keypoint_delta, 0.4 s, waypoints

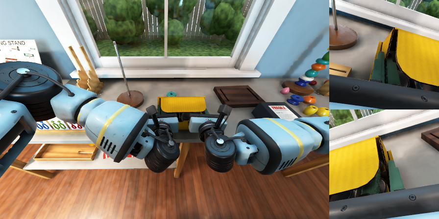R 141 318 320, 1 20 98, 100 5 -2, 17. L -16 319 318, -4 20 98, 100 -4 5, 2. Base. Head 0 46. Camera 421, 0 72 70, 100 0 0

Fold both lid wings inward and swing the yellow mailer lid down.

R500496484505502499496501499 L501500500496502500505501500 B500500500
